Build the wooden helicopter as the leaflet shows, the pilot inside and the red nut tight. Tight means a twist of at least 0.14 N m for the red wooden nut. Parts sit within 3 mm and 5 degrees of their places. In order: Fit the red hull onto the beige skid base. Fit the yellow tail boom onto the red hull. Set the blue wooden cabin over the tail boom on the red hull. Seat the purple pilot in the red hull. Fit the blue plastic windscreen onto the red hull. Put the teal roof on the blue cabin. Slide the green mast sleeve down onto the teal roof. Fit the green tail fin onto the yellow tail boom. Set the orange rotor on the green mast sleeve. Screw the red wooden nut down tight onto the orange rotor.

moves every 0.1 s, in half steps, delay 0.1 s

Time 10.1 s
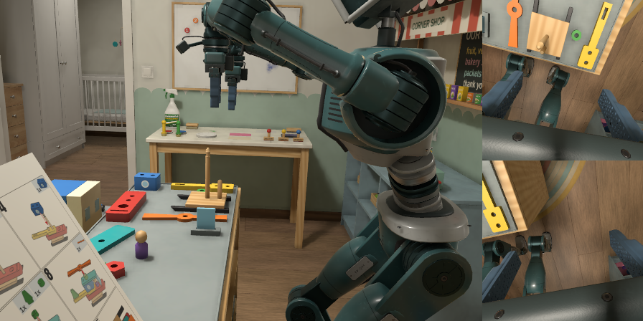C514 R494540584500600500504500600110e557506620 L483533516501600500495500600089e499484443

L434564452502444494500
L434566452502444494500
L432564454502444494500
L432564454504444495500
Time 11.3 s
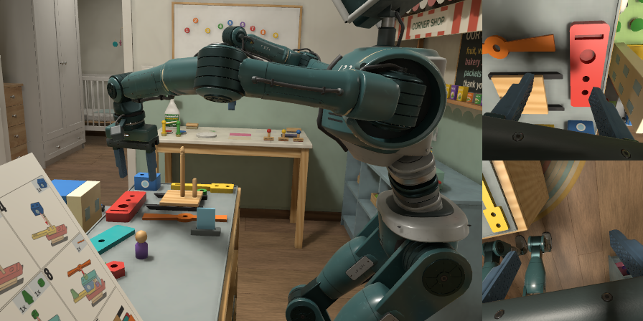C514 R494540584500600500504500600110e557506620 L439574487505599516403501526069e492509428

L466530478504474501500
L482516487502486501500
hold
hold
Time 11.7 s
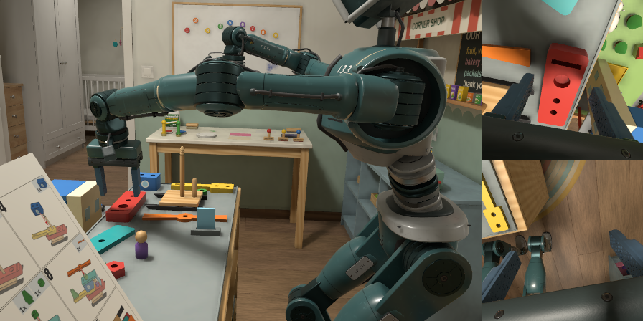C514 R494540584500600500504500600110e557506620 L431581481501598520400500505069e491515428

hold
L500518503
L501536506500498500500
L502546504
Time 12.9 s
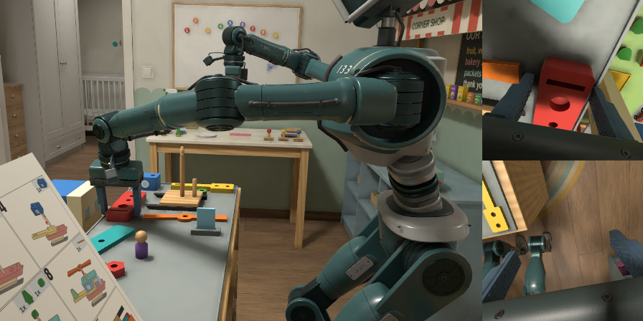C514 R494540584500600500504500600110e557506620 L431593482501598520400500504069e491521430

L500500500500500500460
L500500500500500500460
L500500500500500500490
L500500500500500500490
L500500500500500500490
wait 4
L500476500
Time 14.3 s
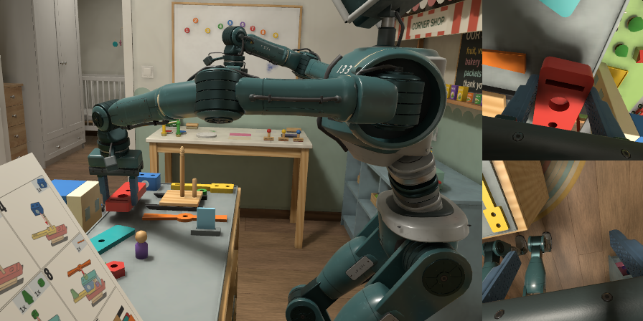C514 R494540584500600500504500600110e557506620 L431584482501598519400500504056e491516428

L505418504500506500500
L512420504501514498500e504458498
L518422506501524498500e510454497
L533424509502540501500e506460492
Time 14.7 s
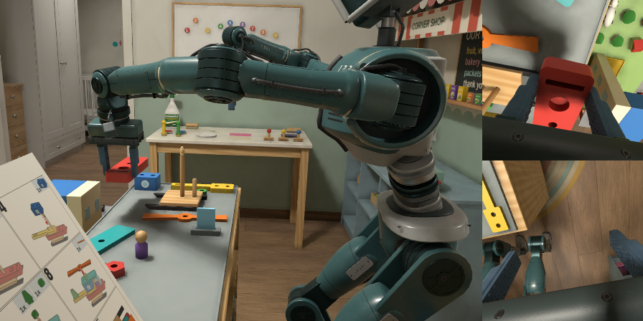C514 R494540584500600500504500600110e557506620 L432569483501598519400500507056e492507427

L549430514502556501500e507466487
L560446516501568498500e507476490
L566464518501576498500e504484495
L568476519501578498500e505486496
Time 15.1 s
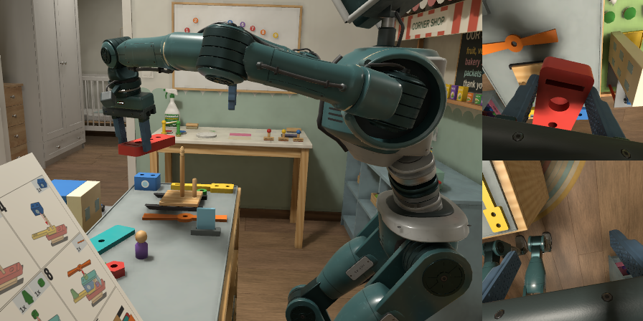C514 R494540584500600500504500600110e557506620 L440554485507598518408499540056e494500425

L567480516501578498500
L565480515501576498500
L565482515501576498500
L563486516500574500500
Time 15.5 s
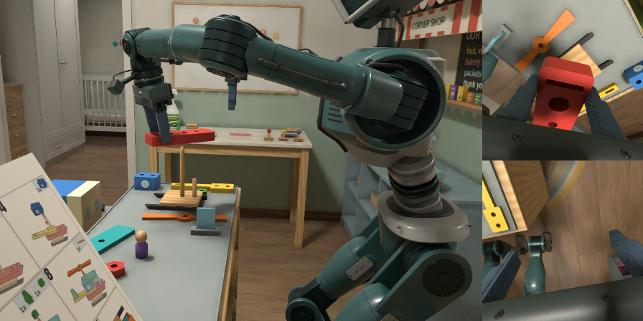C514 R494540584500600500504500600110e557507620 L457548489517598510452500587056e494497424

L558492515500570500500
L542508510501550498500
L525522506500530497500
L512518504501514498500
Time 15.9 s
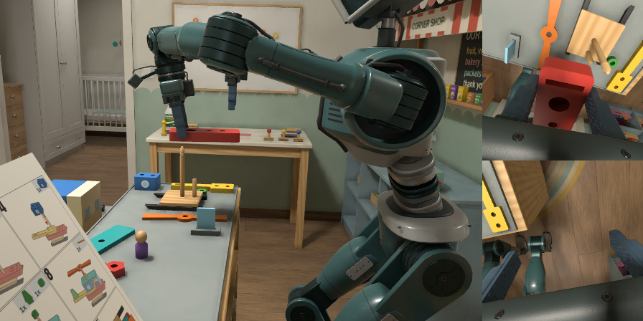C514 R494540584500600500504500600110e557506620 L468546491519598501495500600056e495497425

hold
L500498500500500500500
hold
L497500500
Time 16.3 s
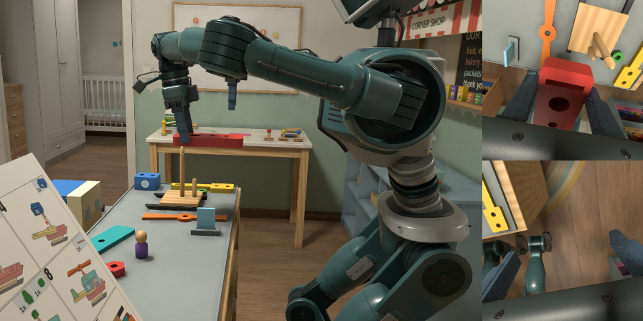C514 R494540584500600500504500600110e557507620 L470549492520598500505500600056e494498425

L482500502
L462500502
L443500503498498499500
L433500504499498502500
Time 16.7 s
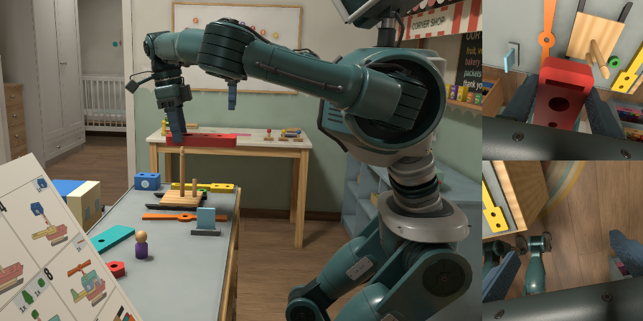C514 R494540584500600500504500600110e557507620 L464549492520598499505500600056e494499428

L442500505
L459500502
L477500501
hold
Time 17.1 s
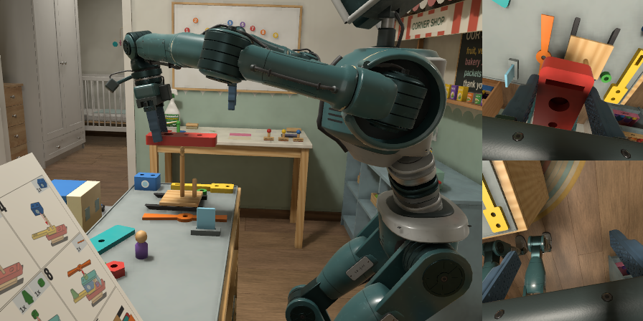C514 R494540584500600500504500600110e557507620 L453549493520598499504500600056e493501437

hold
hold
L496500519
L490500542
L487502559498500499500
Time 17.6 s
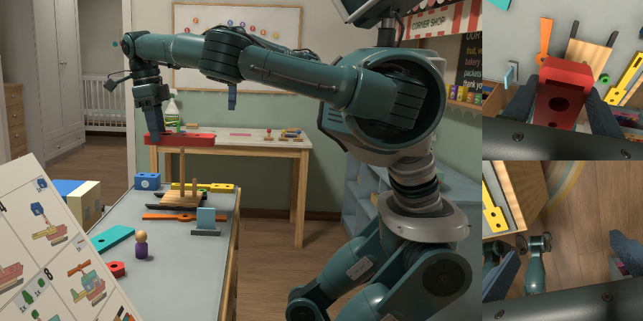C514 R494540584500600500504500600110e557507620 L453549494519598499504500600056e493501440

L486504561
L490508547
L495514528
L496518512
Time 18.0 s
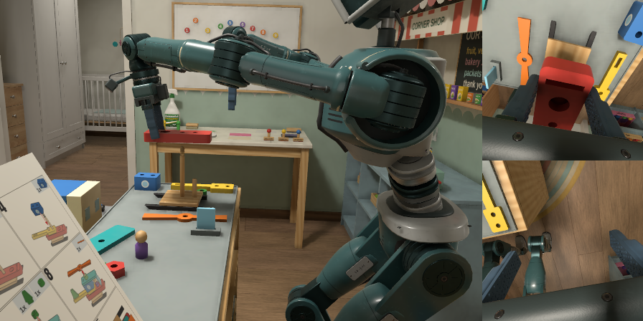C514 R494540584500600500504500600110e557507620 L450550506520598498504501600056e496504459

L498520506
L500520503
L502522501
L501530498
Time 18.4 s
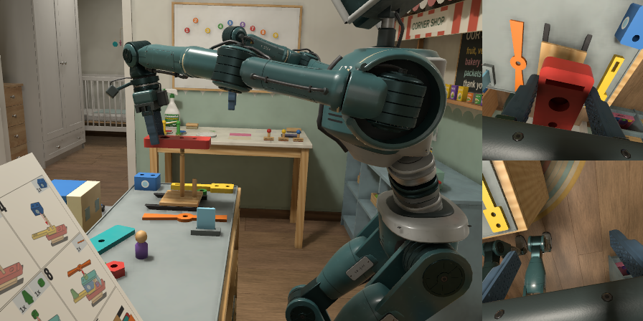C514 R494540584500600500504500600110e557507620 L450555508520598499504501600056e497507462

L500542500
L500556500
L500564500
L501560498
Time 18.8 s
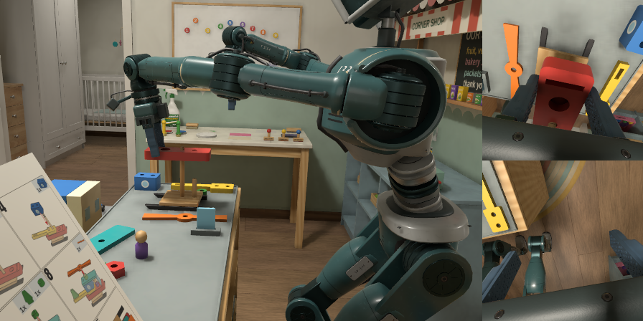C514 R494540584500600500504500600110e557507620 L450564508520598499504501600056e496511460

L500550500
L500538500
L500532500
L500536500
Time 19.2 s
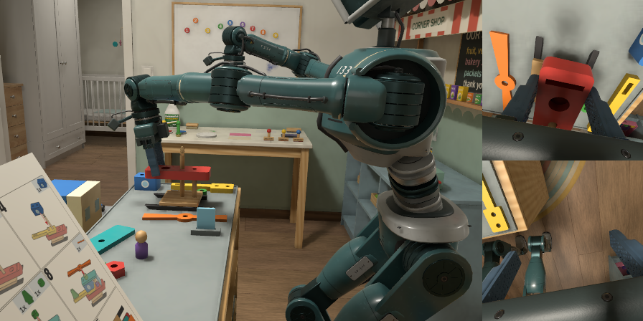C514 R494540584500600500504500600110e557507620 L450574508520598499504501600056e496517460

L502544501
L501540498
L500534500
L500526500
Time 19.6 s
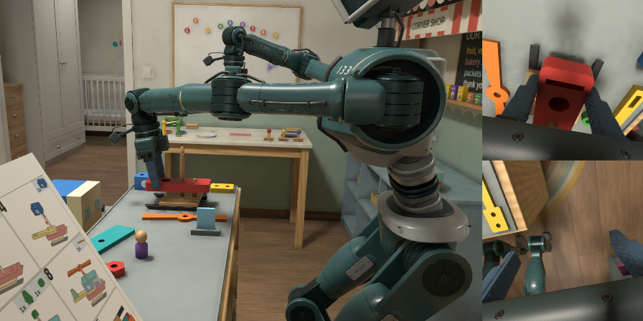C514 R494540584500600500504500600110e557507620 L450584508520598499504501600056e496522460

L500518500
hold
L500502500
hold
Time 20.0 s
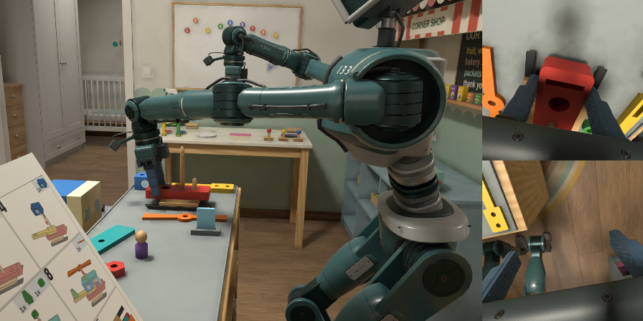C514 R495540584500600500504500600110e557506620 L450588508520598499504500600056e497524462

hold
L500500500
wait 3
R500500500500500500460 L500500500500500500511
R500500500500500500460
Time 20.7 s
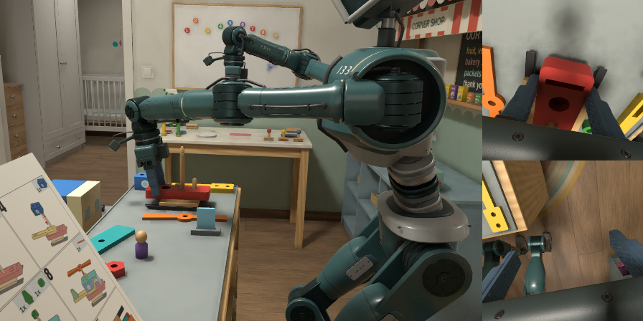C514 R494540584500600500504500600110e557507620 L450588508520598499504501600056e497524462

R500500500500500500460
R500500500500500500460
R500500500500500500460
R500500500500500500460
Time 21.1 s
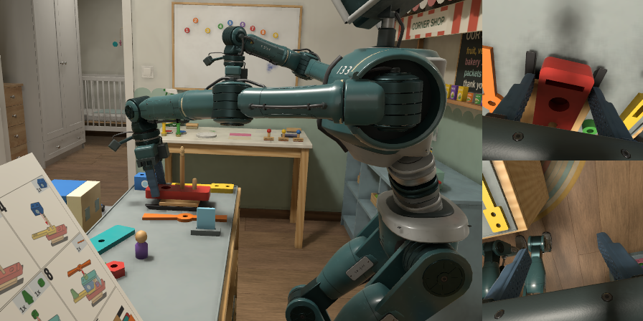C514 R494540584500600500504500600077e557507620 L449588508520598499504501600067e497524462

R500500500500500500462
hold
hold
hold
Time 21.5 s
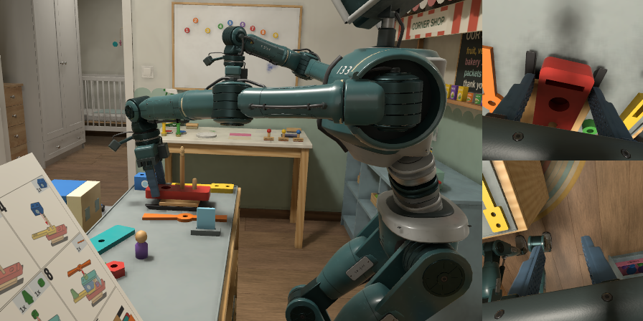C514 R494540584500600500504500600041e557507620 L450588508520598499504501600067e497524462

hold
hold
R496506495 L500494500
R490518480 L500476500
R480534463 L501458491499500502479
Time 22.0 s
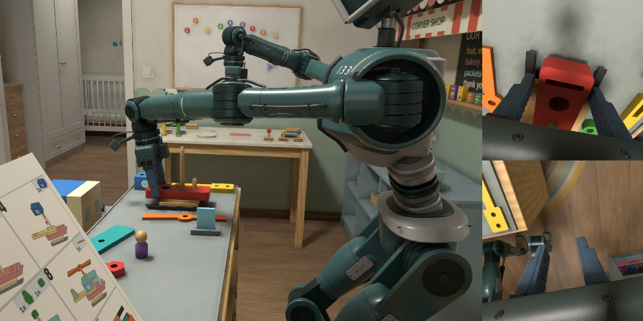C514 R494540584500600500504500600035e557507619 L450588508520598499504501600067e497524462

R471550447 L502452470
R464560434 L504458444500500503500
R460564429 L507476419501500506500
R460566429 L507492401503500507500
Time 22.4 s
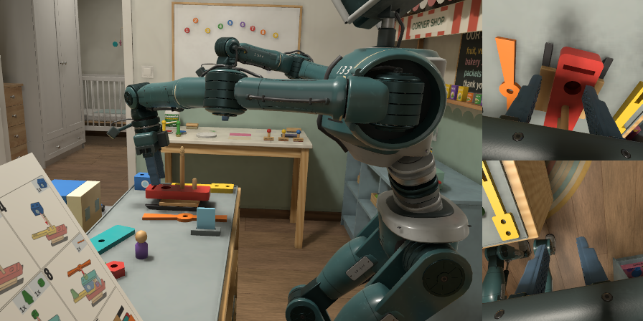C514 R490549575500600500504500600035e548508616 L450579504518598498504501600051e493517449

R460568429 L509498395501500506500
R461566427e442516461 L509496395500500507500
R461566427e443518456 L509498398500500507500
R462566430e445522450 L509498395501500506500
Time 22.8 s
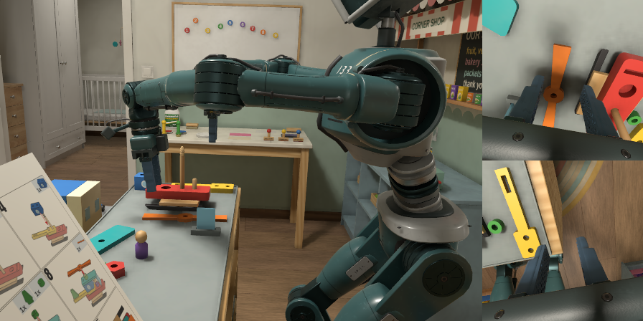C514 R480565558501600500504500600035e535512608 L451577480512599499504501600046e492513423

R462564433e447526450 L508498397501502506500e531490406
R466554441e456524451 L508496397500502507500e534492411
R474540454 L507492399500500507500e538492416
R484530471 L509500398501500506500e545496421
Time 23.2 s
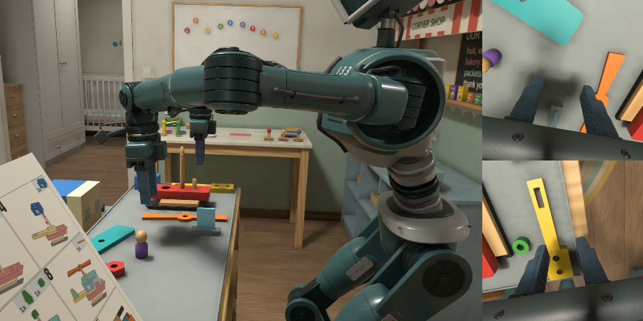C514 R472578543501600500504500600035e523517597 L453576458506600500505500600046e498510401

L509498403501500506500e548496426
R498502499 L506496416499500504500
L504496439499500504500
L502500460
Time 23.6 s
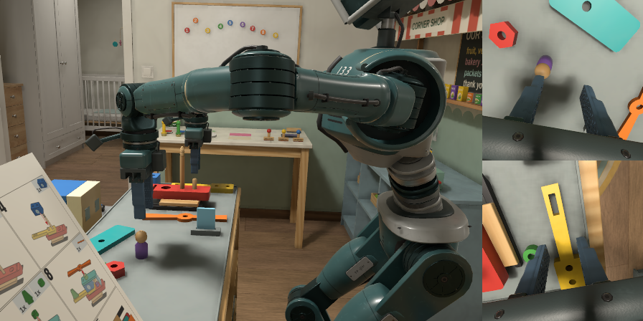C514 R470582539501600500504500600035e520519593 L455575437501600500504500600046e508510386

L501500481499500502500
hold
hold
R501520498
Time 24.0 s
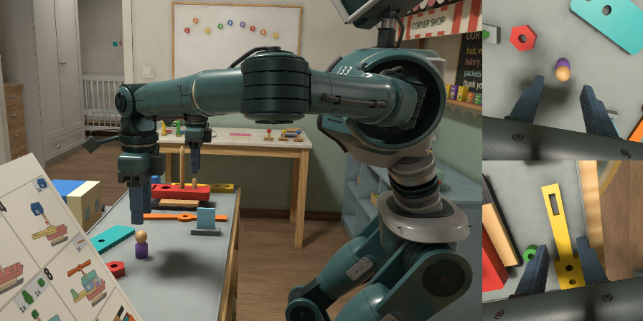C514 R469582540500600500504500600035e520519593 L455575432500600500504500600046e511510382

R500540497499502502500
R500550497
R501548498
R501538498
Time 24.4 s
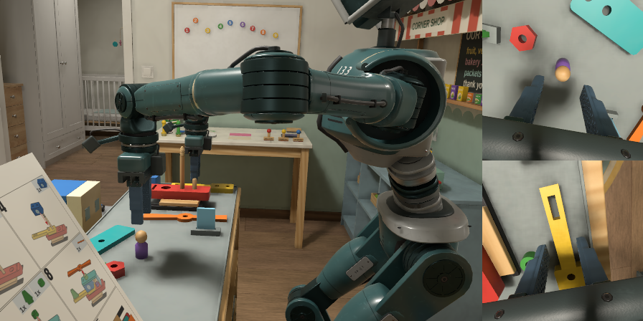C514 R469588539500600500505500600035e520522593 L455575432500600500504500600046e511510382

R500528500
R500514500
R500504500
hold
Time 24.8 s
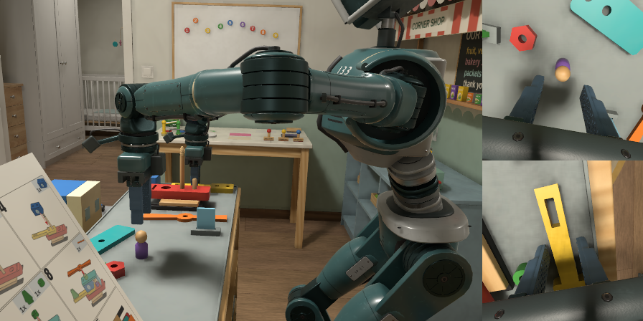C514 R470595539500600500505500600035e520525592 L455575432500600500504500600046e511510382

R500500500500500500465
hold
hold
hold
